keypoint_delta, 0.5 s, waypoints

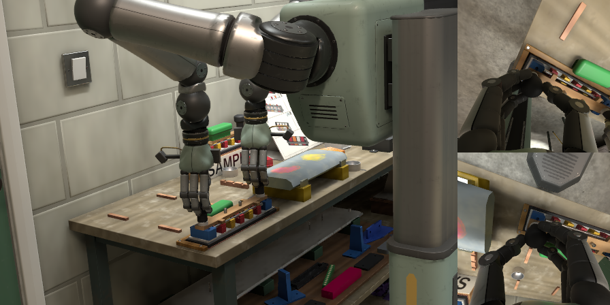R 45 489 1645, -1 100 0, -26 -1 -96, 31, tips 0 -22 144, 23 16 145, 0 27 147, -23 12 144. L -95 490 1460, 0 100 0, 24 0 97, 31, tips 0 22 144, 23 -12 144, 0 -27 147, -23 -16 145. Base. Camera 585, -2 25 97, 100 6 0

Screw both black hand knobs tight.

R503501498523500456478500542t500514495i500496499m500486497r500501500 L503500497523499459476499544t500486495i500500500m500516496r500504499 B500501500
